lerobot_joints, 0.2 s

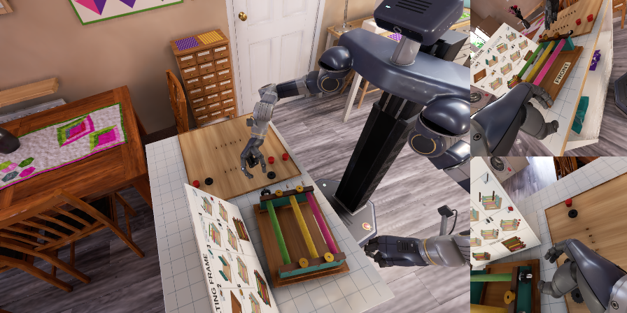R joints 50 64 -73 105 60 -70 107, 533 -86 977, 12 83 -54, 74 -44 -52, 46, tips 15 16 125, 24 77 126, 7 77 125, -10 40 66, -21 39 60. L joints 92 68 -68 102 98 -88 -43, 384 362 962, 0 0 -100, -64 77 0, 32, tips 15 -23 124, 24 -70 125, 6 -70 125, -10 -40 66, -21 -39 59. Torso joints 538. Base. Camera 805 379 1715, -25 -60 -76, -87 49 -10
{"right_j1.pos": 50.3, "right_j2.pos": 63.8, "right_j3.pos": -73.0, "right_j4.pos": 105.1, "right_j5.pos": 60.4, "right_j6.pos": -69.7, "right_j7.pos": 107.1, "right_grip.pos": 48, "right_thumb_x.pos": 14.6, "right_thumb_y.pos": 16.1, "right_thumb_z.pos": 124.6, "right_index_x.pos": 23.8, "right_index_y.pos": 77.3, "right_index_z.pos": 125.6, "right_middle_x.pos": 6.7, "right_middle_y.pos": 77.3, "right_middle_z.pos": 125.5, "right_ring_x.pos": -9.8, "right_ring_y.pos": 40.0, "right_ring_z.pos": 66.3, "right_little_x.pos": -21.4, "right_little_y.pos": 38.8, "right_little_z.pos": 59.5, "left_j1.pos": 92.4, "left_j2.pos": 68.4, "left_j3.pos": -68.5, "left_j4.pos": 102.3, "left_j5.pos": 98.3, "left_j6.pos": -87.8, "left_j7.pos": -42.9, "left_grip.pos": 34, "left_thumb_x.pos": 15.4, "left_thumb_y.pos": -23.1, "left_thumb_z.pos": 124.2, "left_index_x.pos": 24.2, "left_index_y.pos": -70.4, "left_index_z.pos": 125.1, "left_middle_x.pos": 6.5, "left_middle_y.pos": -70.3, "left_middle_z.pos": 125.4, "left_ring_x.pos": -9.8, "left_ring_y.pos": -39.7, "left_ring_z.pos": 66.4, "left_little_x.pos": -21.2, "left_little_y.pos": -38.9, "left_little_z.pos": 59.5, "t1.pos": 537.8, "forward.pos": 0.0, "left.pos": 0.0, "turn_left.pos": 0.0}

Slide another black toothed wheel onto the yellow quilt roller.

{"right_j1.pos": 47.8, "right_j2.pos": 69.1, "right_j3.pos": -73.1, "right_j4.pos": 105.1, "right_j5.pos": 60.7, "right_j6.pos": -74.9, "right_j7.pos": 105.0, "right_grip.pos": 48, "right_thumb_x.pos": 14.7, "right_thumb_y.pos": 15.9, "right_thumb_z.pos": 124.6, "right_index_x.pos": 23.8, "right_index_y.pos": 77.4, "right_index_z.pos": 125.6, "right_middle_x.pos": 6.7, "right_middle_y.pos": 77.4, "right_middle_z.pos": 125.4, "right_ring_x.pos": -9.9, "right_ring_y.pos": 40.2, "right_ring_z.pos": 65.7, "right_little_x.pos": -20.9, "right_little_y.pos": 39.0, "right_little_z.pos": 58.9, "left_j1.pos": 92.4, "left_j2.pos": 68.4, "left_j3.pos": -68.5, "left_j4.pos": 102.3, "left_j5.pos": 98.3, "left_j6.pos": -87.8, "left_j7.pos": -42.9, "left_grip.pos": 33, "left_thumb_x.pos": 15.9, "left_thumb_y.pos": -22.8, "left_thumb_z.pos": 124.2, "left_index_x.pos": 24.1, "left_index_y.pos": -69.6, "left_index_z.pos": 125.8, "left_middle_x.pos": 6.5, "left_middle_y.pos": -70.3, "left_middle_z.pos": 125.4, "left_ring_x.pos": -9.8, "left_ring_y.pos": -39.8, "left_ring_z.pos": 66.5, "left_little_x.pos": -20.9, "left_little_y.pos": -39.1, "left_little_z.pos": 58.6, "t1.pos": 537.9, "forward.pos": -0.1, "left.pos": -0.1, "turn_left.pos": 0.0}
